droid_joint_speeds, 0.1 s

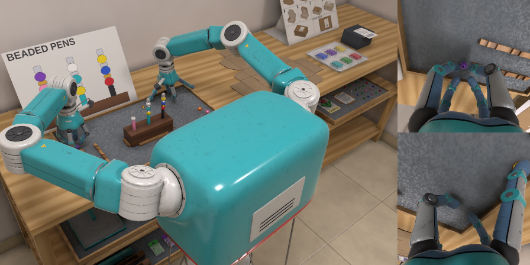R joints 104 33 -117 57 121 -72 53, 594 -222 34, -5 -13 -99, 95 -31 0, 24, tips 0 -19 111, 95 0 109, 0 18 111, -94 0 110. L joints 84 49 -74 81 -88 86 -74, 548 217 56, -1 -1 -100, -55 -84 2, 25, tips 0 19 123, 18 0 124, 0 -19 124, -18 0 123. Torso joints 338. Base. Camera -418 564 930, 56 -52 -65, -65 -76 6

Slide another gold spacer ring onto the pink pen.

[0.09, 0.02, 0.05, 0.02, -0.03, -0.09, -0.14, 0.81, 0.000, 0.000, 0.000, -0.008, 0.000, 0.011, 0.000, 0.000, 0.000, 0.000, 0.000, 0.000, 0.00, 0.00, 0.00, 0.01, 0.00, 0.00, 0.00, 0.80, 0.000, 0.000, 0.000, 0.000, 0.000, 0.000, 0.000, 0.000, 0.000, 0.000, 0.000, 0.000, 0.000, 0.000, 0.000, 0.00]
